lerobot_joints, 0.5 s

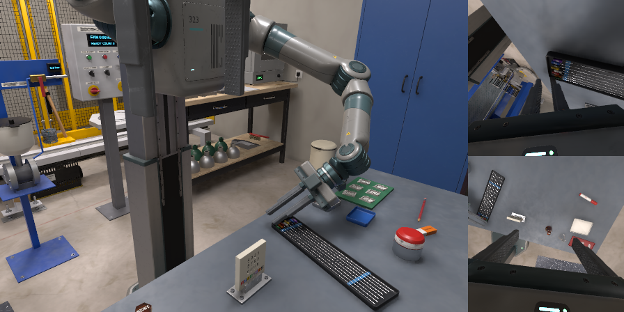R joints -24 126 20 100 122 -77 20, 530 -492 436, 0 0 -100, 0 -100 0, 128. L joints 70 16 -111 82 -49 55 -61, 424 -74 35, -59 -49 -65, 81 -35 -47, 21. Torso joints 862. Camera 753 -735 490, -54 76 -36, 81 58 2
{"right_j1.pos": -23.7, "right_j2.pos": 126.4, "right_j3.pos": 19.5, "right_j4.pos": 100.0, "right_j5.pos": 121.7, "right_j6.pos": -76.9, "right_j7.pos": 20.1, "right_grip.pos": 100, "left_j1.pos": 69.7, "left_j2.pos": 15.8, "left_j3.pos": -111.0, "left_j4.pos": 81.5, "left_j5.pos": -49.1, "left_j6.pos": 54.7, "left_j7.pos": -61.1, "left_grip.pos": 16, "t1.pos": 862.4}

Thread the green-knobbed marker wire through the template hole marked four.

{"right_j1.pos": -23.7, "right_j2.pos": 126.4, "right_j3.pos": 19.5, "right_j4.pos": 100.0, "right_j5.pos": 121.7, "right_j6.pos": -76.8, "right_j7.pos": 20.1, "right_grip.pos": 100, "left_j1.pos": 70.6, "left_j2.pos": 16.4, "left_j3.pos": -111.6, "left_j4.pos": 83.5, "left_j5.pos": -50.0, "left_j6.pos": 52.6, "left_j7.pos": -61.0, "left_grip.pos": 16, "t1.pos": 863.0}
